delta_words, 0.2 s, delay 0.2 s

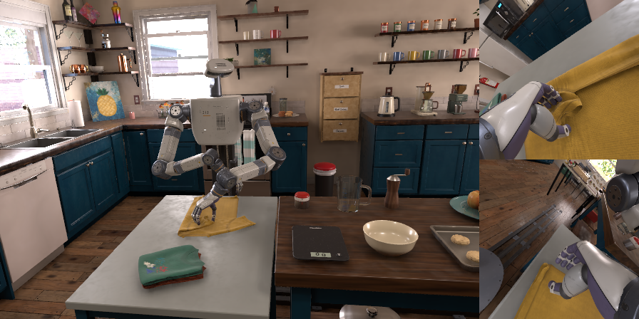R -65 627 1646, 0 100 0, 100 0 -5, 39, tips 15 20 124, 21 74 125, 4 74 125, -13 75 122, -28 77 109. L -184 664 1376, 0 100 0, 99 0 16, 52, tips 15 -14 125, 21 -81 125, 4 -82 125, -13 -80 122, -27 -83 109. Base. Camera 1481, -1 27 96, 100 4 0

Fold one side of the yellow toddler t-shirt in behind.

R near 1 open 1t500500500i500500500m500500500r500500500l500500500 L left 3 down 3 tipaway 0 open 22t500508500i500485499m500487500r500492500l500494500 B500500500
